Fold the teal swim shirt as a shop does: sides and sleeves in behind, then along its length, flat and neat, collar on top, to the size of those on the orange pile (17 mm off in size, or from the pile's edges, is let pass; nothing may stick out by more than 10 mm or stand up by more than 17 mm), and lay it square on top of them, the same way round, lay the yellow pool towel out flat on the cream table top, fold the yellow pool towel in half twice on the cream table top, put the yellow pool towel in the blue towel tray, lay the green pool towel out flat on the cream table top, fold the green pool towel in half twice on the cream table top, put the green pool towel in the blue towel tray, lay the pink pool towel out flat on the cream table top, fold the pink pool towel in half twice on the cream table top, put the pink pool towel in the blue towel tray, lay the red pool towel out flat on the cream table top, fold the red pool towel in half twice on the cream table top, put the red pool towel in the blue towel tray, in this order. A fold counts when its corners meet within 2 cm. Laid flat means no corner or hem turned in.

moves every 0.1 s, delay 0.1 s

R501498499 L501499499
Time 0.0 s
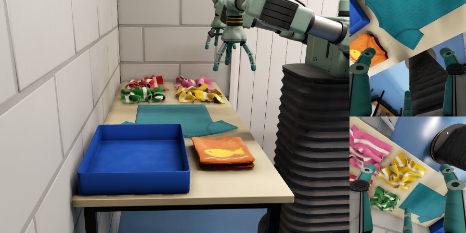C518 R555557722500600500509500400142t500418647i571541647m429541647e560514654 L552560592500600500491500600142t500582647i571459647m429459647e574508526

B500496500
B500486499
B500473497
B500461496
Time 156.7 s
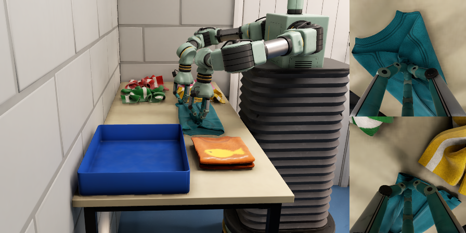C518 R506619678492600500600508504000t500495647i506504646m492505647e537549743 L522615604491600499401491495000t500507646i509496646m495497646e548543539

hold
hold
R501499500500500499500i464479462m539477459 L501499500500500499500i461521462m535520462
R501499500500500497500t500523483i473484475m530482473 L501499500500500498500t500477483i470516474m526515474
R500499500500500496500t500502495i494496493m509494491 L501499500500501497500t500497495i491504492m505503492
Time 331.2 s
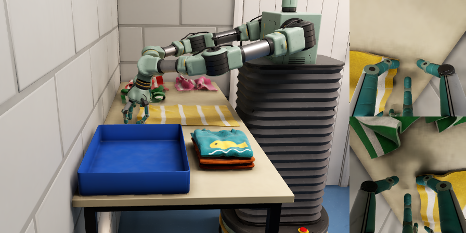C518 R451619667471595490574516435045t500469647i525514646m473515646e525553714 L452620607470595505438484423044t500531647i525485645m474485647e535553576

R497500504i503501501 L499500493i504499502
R496499504i503501502 L499500491
R496499505i504501502 L499500491i505499502
R495499505 L500500491i506500502
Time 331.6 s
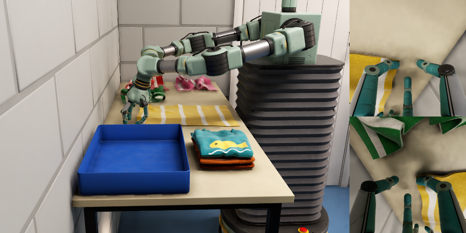C518 R450619668471595490574516435045t500469647i525515646m473515646e525553713 L452620605470595505438484423044t500531647i524485646m474485647e535553576

R496499505 L500500491
R497499504i504500501 L500500491i507500502
R498499503 L500500493
Ri505500501 Li507499502
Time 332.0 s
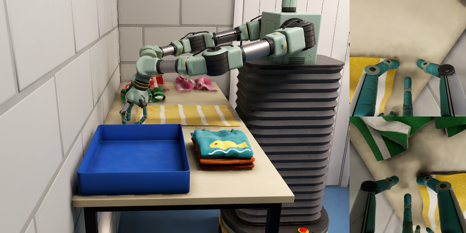C518 R448619669471595490574516435045t500469647i525516647m473515646e525553712 L451619602470595505438484423044t500531647i524485646m474485647e535552575

Li507499502
hold
R501500502i504499501 Li507500502
hold
Li508500502
R502498501 L502499499
R502494501 L502495499
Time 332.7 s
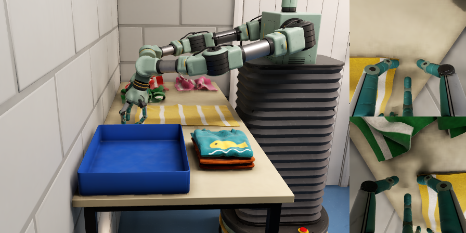C518 R448619669471595489574516435046t500469647i527516647m473515646e525552712 L451619601470595505438484423045t500531647i526485647m474485647e535552575

R502489502 L503490499
R503484502i503499500 L504484499
R505480501500500500500i500500499 L505480500i504499500
R507478500500500499500i498500499 L507477501500500500500i498500499
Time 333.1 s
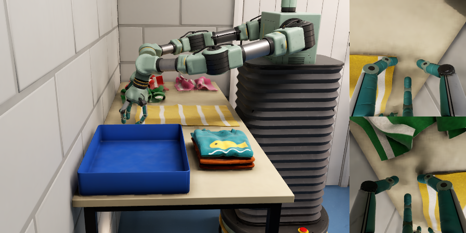C518 R447616669471595490574516435048t500469647i530515647m473515646e525551713 L451617601470595505438484423049t500531647i532485648m474485647e535551574

R509478501500500498500i497501499 L509478502500500498500i495500498
R512479500501500496500 L512478503499500496500i494500499
R515480498502500494500 L514479505498500493500i496500499
R518481498502500492500i499500500 L517481507498500491500
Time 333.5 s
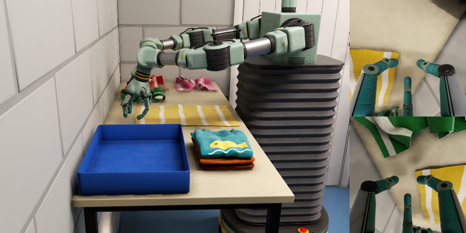C518 R450610669473596490575514435046t500469647i527516646m473515646e524547716 L454610601472596504438485423046t500531647i528484647m474485647e535547571

R519483497502500490500 L519483508497500490500
R521486496503500489500 L520485508497500489500
R520488496503500490500 L520488508497500489500
R519490496503500491500 L518491506497499489500
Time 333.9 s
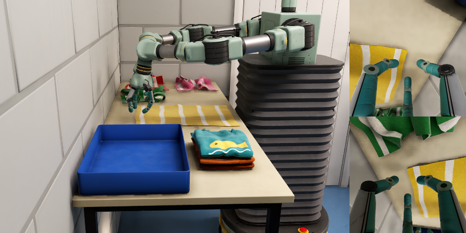C518 R456605668483598493576508435046t500469647i526515646m473515646e524543714 L459605603482598501436490424045t500531647i527485647m474485647e534542572

R514493499502500493500 L514493505498500492500
R509495499
hold
hold
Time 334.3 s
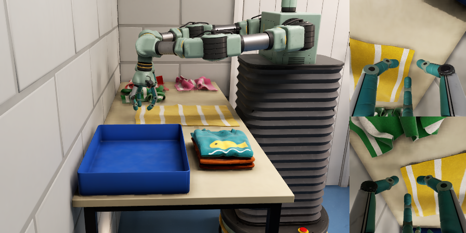C518 R460603667490599495576504435046t500469647i526515646m473515646e523540712 L463604605491600499436493424045t500531647i527485647m474485647e533539575

hold
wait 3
R503499502
hold
hold
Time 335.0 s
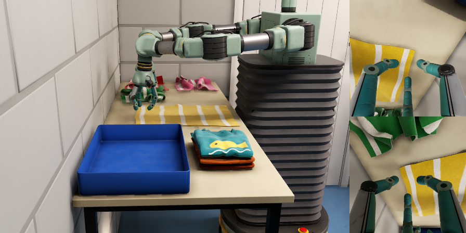C518 R460603667491599495576504435046t500469647i526515646m473515646e523540712 L463604605491600499436494424045t500531647i527485647m474485647e533539575

hold
hold
R501502500t500505500i496498500m504498500 L502502500t500495500i496502500m504502500
R501506500 L502506500500500499500
R500511500i496498500 L501511499i496503500
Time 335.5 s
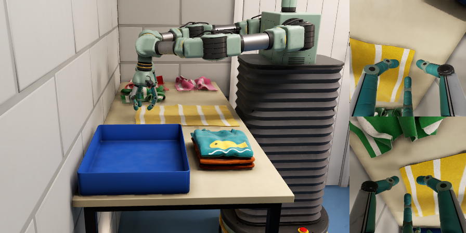C518 R460604667490599495576504435042t500471647i525515646m474515646e523540712 L463604605491600499436494424042t500528647i525485647m475486647e533539575

R500515500500500499500t500503499i496497499m504498499 L500515499t500492497i490506496m511506496
R499517500t500511496i486492494m514492494 L500518499500500499500t500499500i499501500m501501500
R499519500t500504499i496498499m504498499 L500520499
R499520500t500508497i490494496m510494496 L500521499500500499500
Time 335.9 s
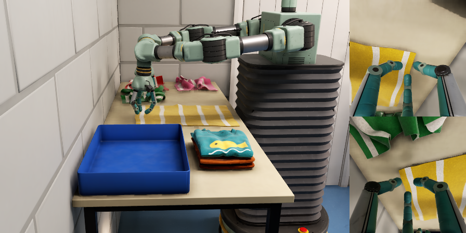C518 R459609667492600495576503435024t500479645i516510644m483510644e524543709 L463609604492600499436495424029t500523645i519489645m481489645e533542576

R500521500t500494502i507504503m493504503 L500521499500500499500
R499520500501500500500t500494502 L501520499m499499500
R500518499 L501518499500500499500
R500515500 L501516499
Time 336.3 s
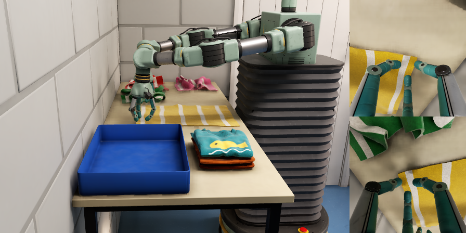C518 R458616667492600495576503435031t500476646i519511646m480512646e524547705 L462616604494600500436496424034t500525646i522487646m478488647e532546579

R501512500 L501513499
R502507501500500500500
L502503501500500500500
hold
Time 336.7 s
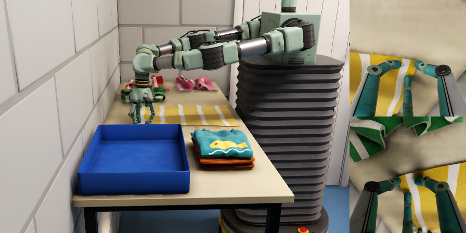C518 R457620666492600496576503435035t500475646i521513646m478513646e525549699 L462621603494600500436496423035t500525646i522487646m478487647e532548582

hold
hold
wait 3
R505497501 L503499501
Ri501500501 Li500499500
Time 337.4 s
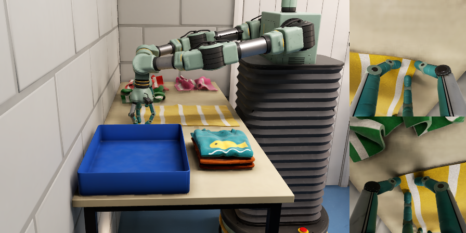C518 R457620666492600496576503435035t500475646i521513646m478513646e526549698 L462621603494600500436496424035t500525646i522488646m478487646e532549582

hold
R504498502
hold
Li500498501
hold
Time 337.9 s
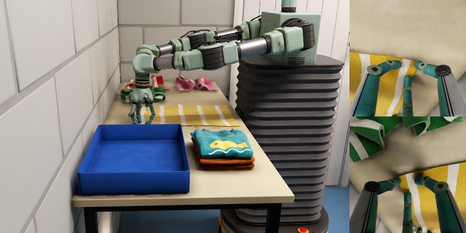C518 R458620666492600496576503435035t500475646i522513647m478513646e525549700 L462621603494600500436496424034t500525646i522487646m478487646e532549582

R504499502
R504500502 L503500500
R503502501i500500499 L502501500
R503503501
R503503501 L502501501i501499501
R503503501 L502502501i502499501
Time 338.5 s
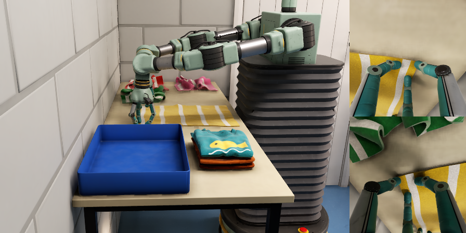C518 R458621666492600496576503435035t500475646i522512646m478513646e526549699 L462621603494600500436496424034t500525646i521487646m478487647e532549582

R503502501i501501501
R503501501t500503499i498499500m503498499 Li502498501
Rt500507498i493496498m508495497
Rt500511496i488493495m513492494
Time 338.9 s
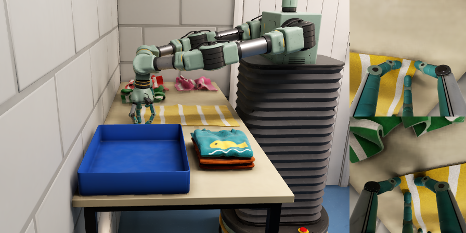C518 R458621667492600496576503435034t500475646i521512645m478513646e526550698 L462621603494600500436496424034t500525646i521488646m478487646e532549583

Ri490494496 Li502498501
Rt500504499i496497499m505497499
Rt500499501i501501502m499501502 Li502498501
Rt500497502i503502503m496503503
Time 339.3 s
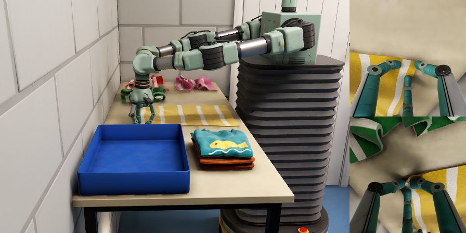C518 R457622666492600496576503435012t500485643i512507642m489506642e526550698 L462621603495600500436496424034t500525646i522488646m478487646e532549583

Ri504502503m496503503 Li503498502
Lm500499501
Rt500498501i504502502m497502502 Li503497502
R504500501
R504501501t500498501i504502502
Rt500499501m498501501
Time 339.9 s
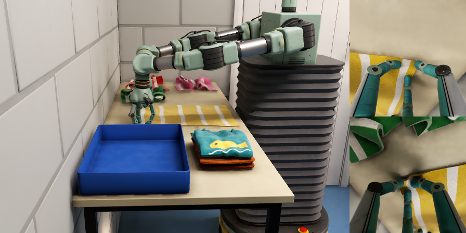C518 R457621666492600496576503435019t500481645i514508644m485509645e526550698 L462621603495600500436496424034t500525646i522488646m478487647e532549583

Rt500499501i504502502
Lm499499500
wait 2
Rt500503499i500500501m502499499 Lt500495500i497501501m504502500
R505502500t500513494i487493493m515491491 L504502502i496502500
R506503499t500524486i474485481m528484479 L505503503t500495500m504503500
R507502498t500528481i469482472m533481471 L505502504500500500500t500495500i495502500m505503500
R507500498t500523485i474483476m523487480 L505502504t500495500m505502500
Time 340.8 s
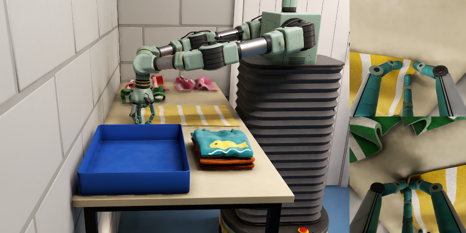C518 R458622666492600496576503435000t500490642i507505641m496502638e526550698 L463621604495600500436496423027t500520647i519490646m481489647e532549582

R508500498i476483478 L506502505t500495500i497501501m505502500
R508501498 L506502505t500495500i497501501m505502500
R508501498t500522485m523489480 L506502505t500495500i497501501m505502500
R508502497t500523484i476482476m525488479 L506502505t500494499i496501500
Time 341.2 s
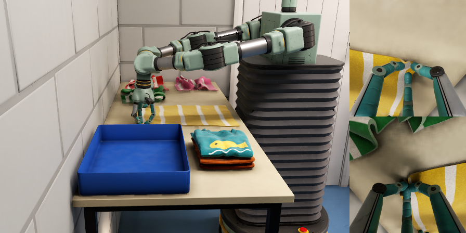C518 R459622665492600496576503435000t500492642i503506640m496500638e526551701 L463621605494600500436496423016t500516647i515493646m486493646e532549581

R507502497t500524484i475481476 L506502505t500495499i496501500m505502500
R507502498 L506503504t500498499i496501500
Rt500524483i475481475m526488478 L505503503m504503500
Ri475481474m527488477 Li496502500m504503500
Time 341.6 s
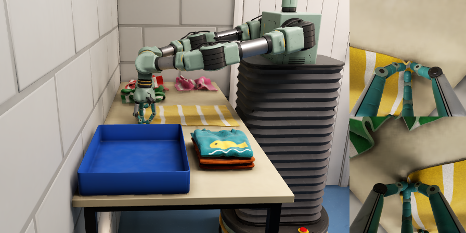C518 R460622664492600496576504435000t500492643i503506641m496500639e525551702 L465621606494600500436496424010t500515648i511494646m490494647e533549580

R504503500t500525482 L503502501i496502500m505503500
Li495502500m505503500
R504502500 Lm504502499
Li494503500m501500499
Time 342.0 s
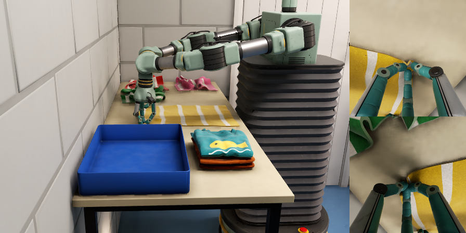C518 R461622664492600496576504435000t500492643i502506641m496499639e525551702 L465621607494600500436496424007t500516648i509495647m493496648e533549580

Lt500489495i489506494m512506493
Lt500476486i474515479m527515479
Lt500466477i464521463m537521463
Lt500467476i464521461m537521460
Lt500472479i465518463m536519461
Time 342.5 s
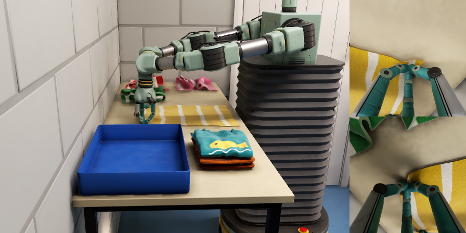C518 R461622664492600496576504435000t500492643i502506641m496500639e525551703 L465621607495600500436497424000t500509644i505499645m497500645e533549580

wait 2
R505500501 L503499500
R506497501 L505496500
R508493501500500499500 L507492500
R509489501 L508489500
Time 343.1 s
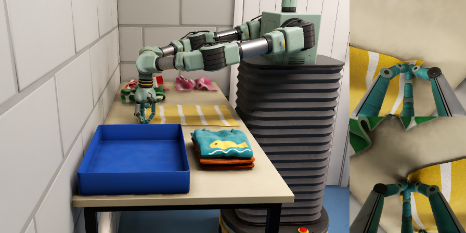C518 R461622664492600496576503435000t500492643i502506641m496500639e525551704 L466621607495600500436497424000t500508644i505499645m496500645e533549580

R509485502 L509486501
R509484502 L509486501
R508487502 L508489501t500500502i497499501m503500501
hold
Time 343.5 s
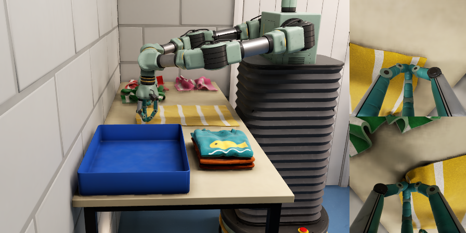C518 R464618664493600496576503435000t500492643i502506641m496500639e524549708 L468618607495600500436496424000t500509644i505499645m496500645e534547576

Lt500499502i498499501m501498501
Lt500495500
Lt500494499
Lt500495497i491504495m507504495
Rt500517488i481485482m520491485 L501498500t500501498i496502497m503502497
R501499501t500498498i501497497m501503499 L499497500500500499500t500512500i508495499m491495499
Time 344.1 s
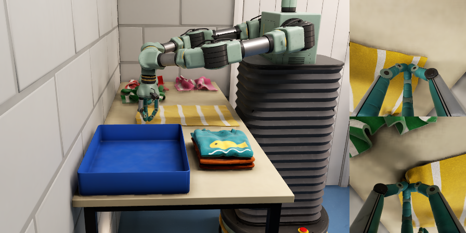C518 R464617664493600496576503435000t500492643i502506641m496500639e524548710 L468617607495600500436496424000t500508647i507496648m494496648e534546575

R500499502500500499500t500481503i520508504m482513506 L497497500500500498500t500520500i518489499m481489499
R499499502501500499500t500479503i523510505m478516507 L495496499t500519500i519488499m480488499
R498499502501500498500i520509505 L494496499500500497500m485491500
L493496499500500497500
